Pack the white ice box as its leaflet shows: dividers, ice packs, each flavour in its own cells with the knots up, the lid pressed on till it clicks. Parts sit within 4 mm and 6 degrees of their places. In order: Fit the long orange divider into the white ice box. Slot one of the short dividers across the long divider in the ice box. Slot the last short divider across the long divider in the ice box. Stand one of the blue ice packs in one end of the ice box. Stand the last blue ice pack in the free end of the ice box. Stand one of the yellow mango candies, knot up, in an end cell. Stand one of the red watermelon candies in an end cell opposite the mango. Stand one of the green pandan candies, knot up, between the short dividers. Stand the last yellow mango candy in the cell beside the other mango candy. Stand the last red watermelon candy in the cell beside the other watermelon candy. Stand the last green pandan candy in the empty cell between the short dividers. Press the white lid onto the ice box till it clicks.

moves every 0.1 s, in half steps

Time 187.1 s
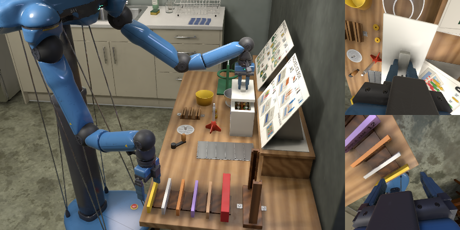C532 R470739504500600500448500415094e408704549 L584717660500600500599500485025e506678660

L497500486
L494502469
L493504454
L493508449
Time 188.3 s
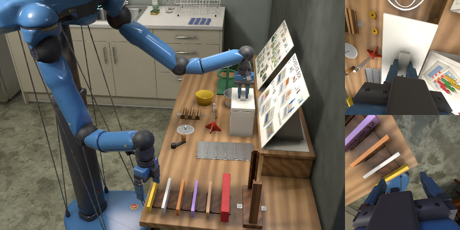C532 R469739504500600500448500415094e408704549 L582724649501600500599499485025e504680655

L500536500
L500534500
L500524500
L500514500
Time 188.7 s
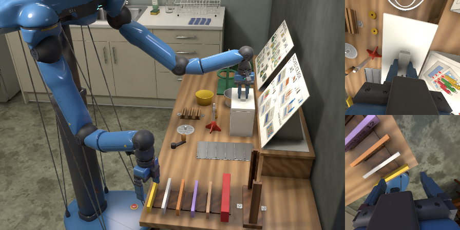C532 R469740504500600500448500415094e408704549 L582724649501600500599499485025e504680655

L500504500
L500496500
L500494500
hold
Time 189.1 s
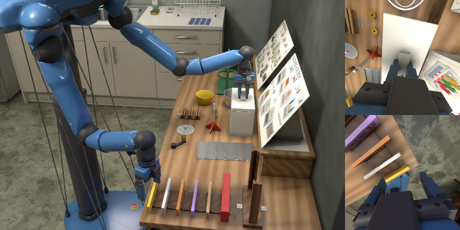C532 R470739504500600500448500415094e408704549 L582724649501600500599499485025e504681655

hold
L498498501
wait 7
L500500500500500500523
hold
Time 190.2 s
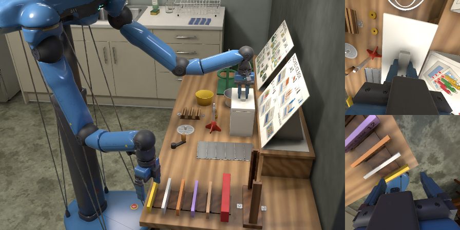C532 R470739504500600500448500415094e408704549 L582724649501600500599499485025e504681655

hold
hold
hold
hold
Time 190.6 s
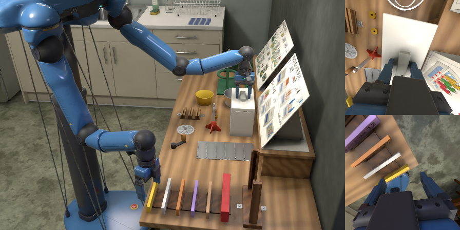C532 R470740504500600500448500415094e408704549 L582724649501600500599499485048e504681655

L498494501
L498478501
L503454501500500496522
L512422500498500483500
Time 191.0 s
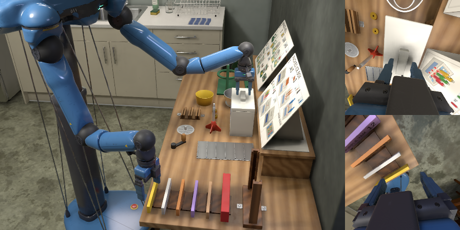C532 R470740504500600500448500415094e408704549 L583716649504600500599496485048e504680655

L515396499496500468540
L509386500496500455540
L503392501498500451533
L498418501498500462500
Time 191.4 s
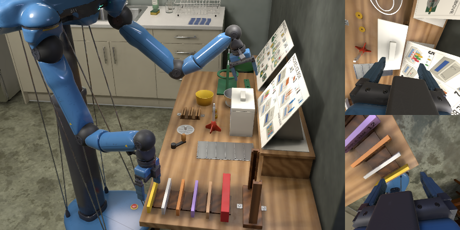C532 R470739504500600500448500415094e408704549 L585693649536593497592464485094e500685656

L497450499498500476500
L500480500
hold
L503500501500500500500
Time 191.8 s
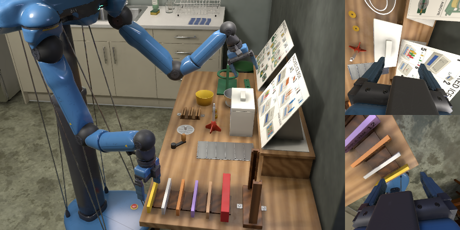C532 R470740504500600500448500415094e408704549 L585689649542590497589458485094e498686656

hold
hold
hold
hold
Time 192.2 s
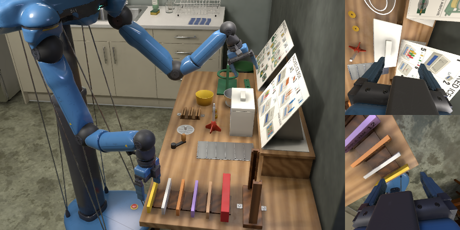C532 R470739504500600500448500415094e408704549 L585688650543590497589457485094e498686656

hold
hold
hold
hold
hold
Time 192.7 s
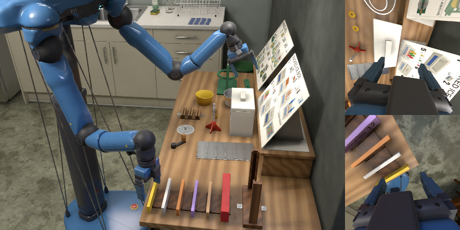C532 R470740504500600500448500415094e408704549 L585689650543590497589457485094e498686656

hold
hold
hold
hold
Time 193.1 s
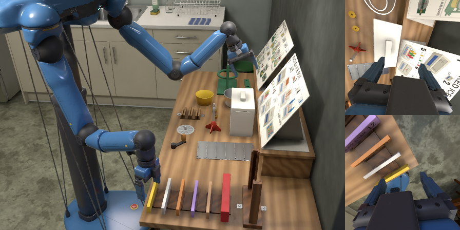C532 R470740504500600500448500415094e408704549 L585689649543590497589457485094e498686656

done
